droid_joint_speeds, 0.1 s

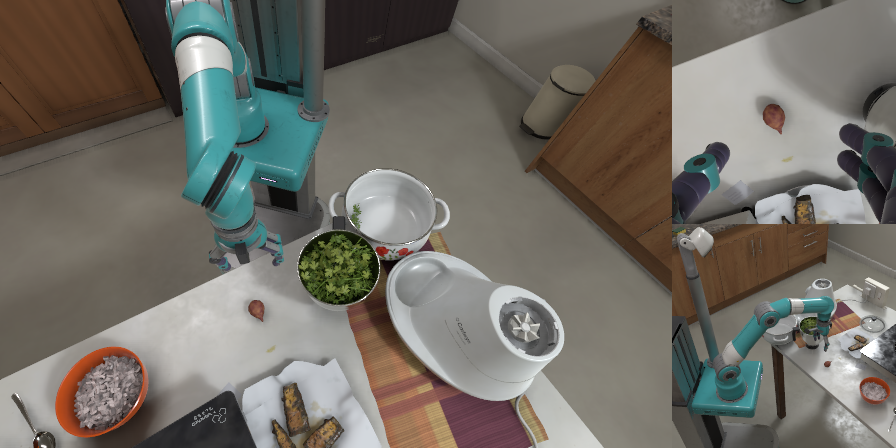R joints -28 35 69 -27 92 -118, 464 211 159, -2 -1 -100, -48 88 0, 68, tips 0 -42 122, 10 41 124, -10 41 124. Torso joints 535. Camera 680 391 705, -51 -9 -85, -25 97 5

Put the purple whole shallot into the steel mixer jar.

[0.08, 0.41, -0.01, 0.19, -0.57, -0.08, 0.34, 0.000, 0.000, 0.000, 0.000, 0.000, 0.000, 0.000, 0.000, 0.000, 0.000]
